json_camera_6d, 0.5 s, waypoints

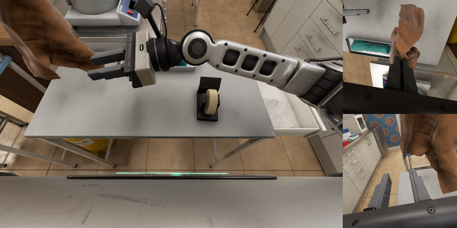R -158 -99 303, -98 16 9, -10 -88 46, 32. L -290 -233 203, 16 34 93, -98 -8 19, 2. Base. Head 0 62. Camera 1250, 0 -47 -88
{"right": {"position": [-0.158, -0.099, 0.303], "rotation": [-0.155, -0.446, -0.882, -0.096, -0.881, 0.462], "gripper": 0.032}, "left": {"position": [-0.290, -0.233, 0.203], "rotation": [-0.138, 0.938, -0.317, -0.978, -0.078, 0.194], "gripper": 0.002}, "base": [0.000, 0.000, 0.000], "head": [0.002, 1.083]}

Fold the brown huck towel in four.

{"right": {"position": [-0.201, -0.103, 0.314], "rotation": [-0.123, -0.454, -0.882, -0.115, -0.877, 0.467], "gripper": 0.032}, "left": {"position": [-0.290, -0.232, 0.203], "rotation": [-0.139, 0.938, -0.316, -0.978, -0.079, 0.195], "gripper": 0.001}, "base": [0.000, 0.000, 0.000], "head": [0.005, 1.081]}
